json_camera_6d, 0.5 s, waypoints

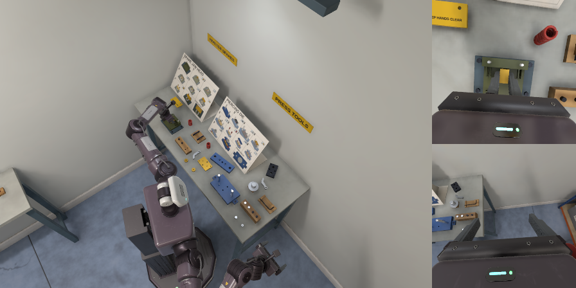R 260 492 1323, 55 5 84, 58 70 -42, 110. L -309 -164 2087, 23 34 91, 61 68 -41, 18. Base. Camera 2591, 1 -52 -85
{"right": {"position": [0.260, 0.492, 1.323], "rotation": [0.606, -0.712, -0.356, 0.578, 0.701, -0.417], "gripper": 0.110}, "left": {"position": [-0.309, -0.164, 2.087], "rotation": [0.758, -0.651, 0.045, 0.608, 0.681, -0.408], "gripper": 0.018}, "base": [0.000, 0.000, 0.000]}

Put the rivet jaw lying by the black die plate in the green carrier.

{"right": {"position": [0.260, 0.491, 1.323], "rotation": [0.606, -0.711, -0.356, 0.578, 0.702, -0.416], "gripper": 0.110}, "left": {"position": [-0.309, -0.163, 2.088], "rotation": [0.763, -0.645, 0.044, 0.603, 0.686, -0.408], "gripper": 0.033}, "base": [0.000, 0.000, 0.000]}
